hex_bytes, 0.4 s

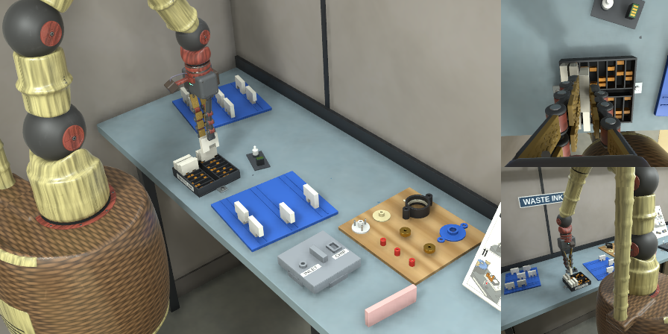R -211 1057 1695, 0 100 0, 57 0 -82, 11. Base. Camera 1171, -5 57 82, 100 9 0

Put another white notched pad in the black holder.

7FB8048AC84A8217E0F21800800800
